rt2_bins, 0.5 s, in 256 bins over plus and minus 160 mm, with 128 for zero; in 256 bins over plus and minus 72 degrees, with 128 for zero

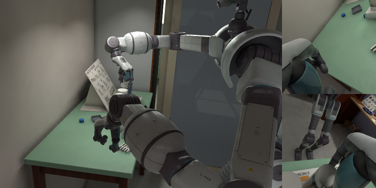R 632 -338 213, -1 0 -100, -80 60 0, 32, tips 22 22 153, 21 94 155, 9 56 78. L 562 251 133, 0 0 -100, -85 53 0, 18, tips 24 -31 133, 25 -86 136, 9 -54 93. Base. Camera 316 1028 663, 15 -93 -34, -98 -18 6

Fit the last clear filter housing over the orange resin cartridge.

0 128 128 125 128 128 35 217 127 129 128 128 127 128 128 128 128 128 128 128 128 128 128 216 128 128 128 128 128 128 128 128 128 128 128 128
